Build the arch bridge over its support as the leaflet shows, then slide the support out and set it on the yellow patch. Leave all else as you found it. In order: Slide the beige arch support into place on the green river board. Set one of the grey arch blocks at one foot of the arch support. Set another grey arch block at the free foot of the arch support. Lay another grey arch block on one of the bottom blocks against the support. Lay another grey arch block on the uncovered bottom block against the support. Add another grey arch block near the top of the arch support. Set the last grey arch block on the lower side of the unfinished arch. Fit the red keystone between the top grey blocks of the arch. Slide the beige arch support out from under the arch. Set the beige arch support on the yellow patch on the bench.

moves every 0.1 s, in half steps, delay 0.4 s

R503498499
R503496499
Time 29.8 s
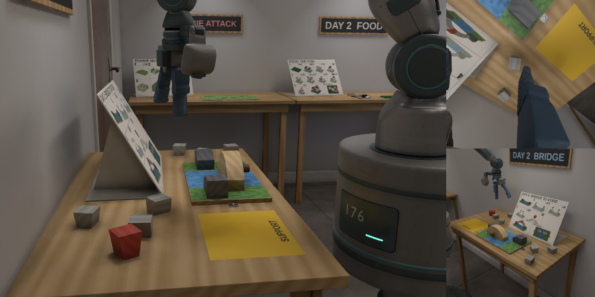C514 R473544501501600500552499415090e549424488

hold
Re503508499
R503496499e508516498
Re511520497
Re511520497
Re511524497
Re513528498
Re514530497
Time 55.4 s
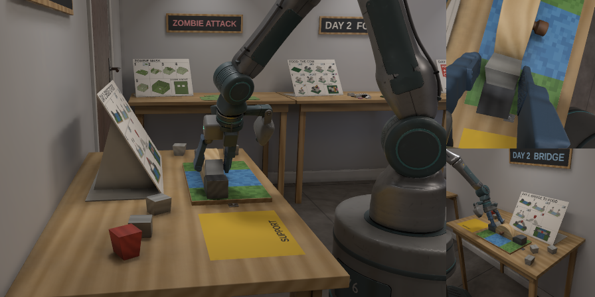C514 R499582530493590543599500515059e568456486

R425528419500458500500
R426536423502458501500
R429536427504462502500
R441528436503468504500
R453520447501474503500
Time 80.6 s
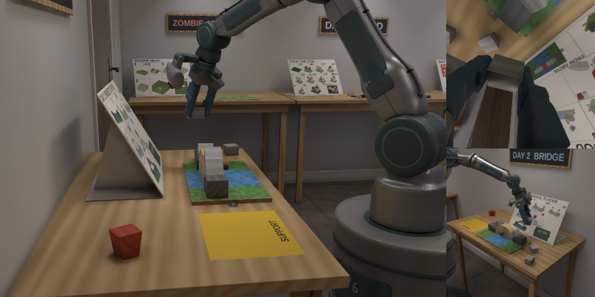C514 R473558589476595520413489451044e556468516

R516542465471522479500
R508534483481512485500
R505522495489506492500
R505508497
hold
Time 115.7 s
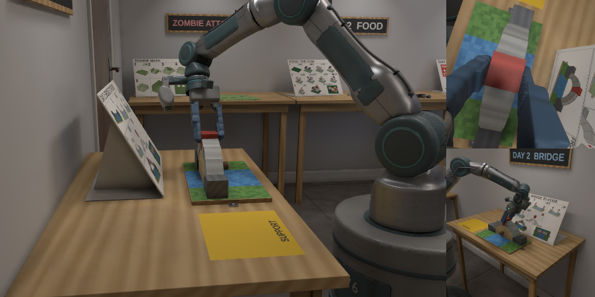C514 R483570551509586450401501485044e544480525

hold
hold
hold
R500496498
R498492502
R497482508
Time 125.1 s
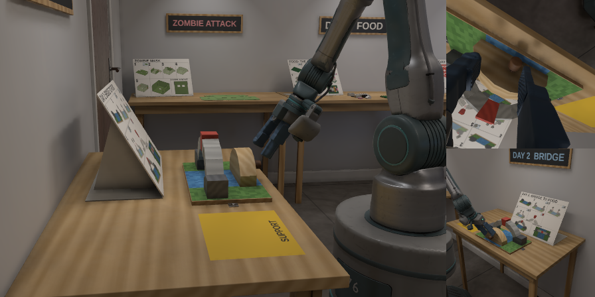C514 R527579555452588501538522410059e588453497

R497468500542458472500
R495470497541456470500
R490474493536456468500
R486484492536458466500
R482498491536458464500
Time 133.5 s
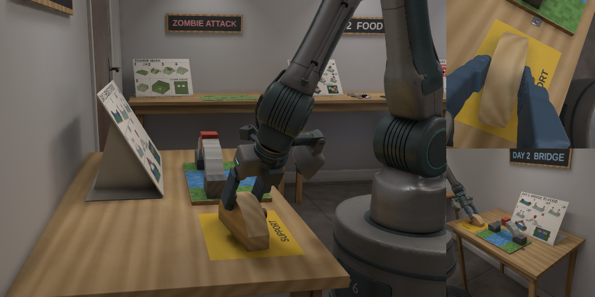C514 R513585471483583553595499532044e574455465

hold
R504500501
R506500502
R508490496
R508478488
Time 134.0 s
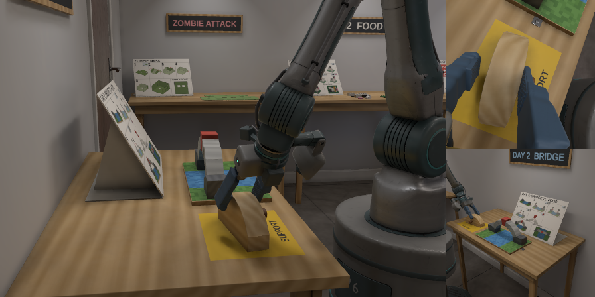C514 R513585471483583553595499532059e574455465

R510454476497500501500
R513430468492500504500
R513414492483498507500
R509410530475496511500
R506416561473496512500
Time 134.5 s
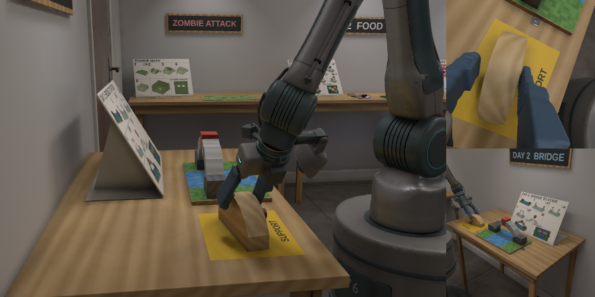C514 R514582470483583552595500532059e578454467

R503426566473498513500
R502438557478498510500
R500448544485498508500
R501462527490498506500
R502474517495500505500
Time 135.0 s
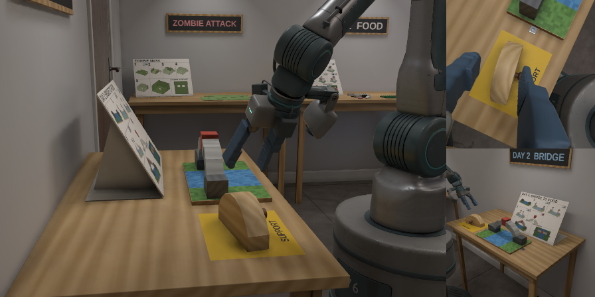C514 R517561474475590535593513533059e609452483

R502486509
hold
hold
hold
hold
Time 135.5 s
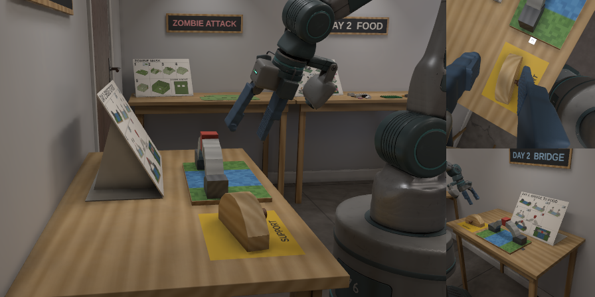C514 R517551483469592524592523532059e622454484

hold
hold
R501500502
hold
hold
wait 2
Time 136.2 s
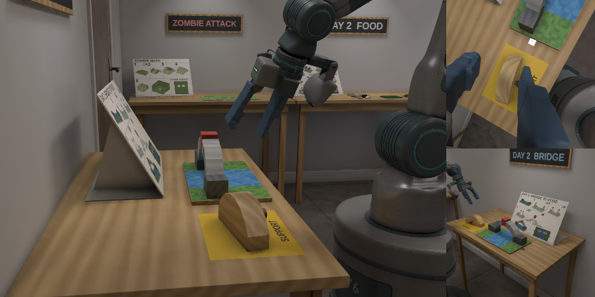C514 R517551483469592525592523532059e622454484

hold
hold
hold
hold
hold
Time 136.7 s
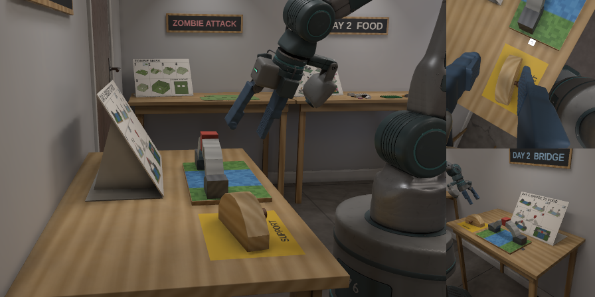C514 R517551483469592525592523532059e622454484

hold
hold
hold
hold
hold
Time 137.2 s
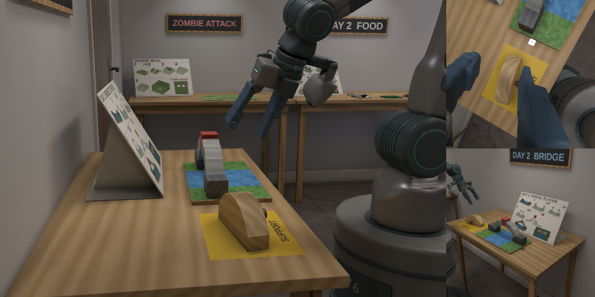C514 R517551483469592525592523532059e622454484

done
